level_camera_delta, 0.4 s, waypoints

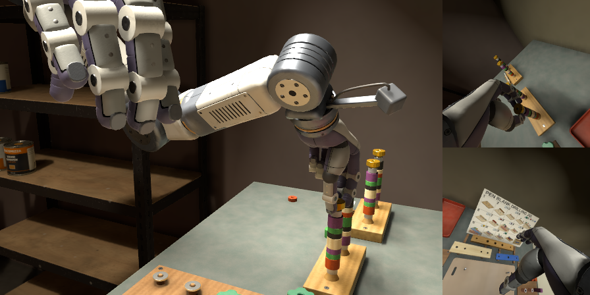R -73 32 258, 0 100 0, 69 0 -72, 96, tips 15 -12 123, 21 106 124, 4 106 125, -13 107 122, -28 104 102. L 172 236 585, 0 100 0, -59 0 -80, 20, tips 15 -28 125, 24 -64 125, 7 -64 126, -10 -40 66, -22 -39 59. Camera 387, 0 25 97, 100 0 0

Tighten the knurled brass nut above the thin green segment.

R500500500 L500500500500551500483t500489497i499505498m499506498r500500497l501500498
